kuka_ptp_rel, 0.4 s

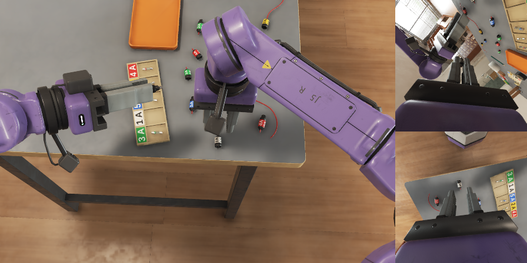R joints 116 53 71 99 76 114 -165, 483 -239 68, -15 7 -99, 16 99 5, 28. L joints 113 31 70 106 -20 -7 -17, 511 -117 163, 26 -93 -28, 76 37 -53, 11. Torso joints 577. Camera 200 -170 769, 36 -4 -93, -11 -99 0

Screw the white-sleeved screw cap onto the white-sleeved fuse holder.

R: PTP_REL {A1 -0.37, A2 -0.03, A3 -0.48, A4 0.79, A5 -0.71, A6 -0.95, A7 0.10}
L: PTP_REL {A1 2.86, A2 -0.84, A3 -3.09, A4 0.25, A5 23.69, A6 0.38, A7 25.89}
L: GRIP(0.2)
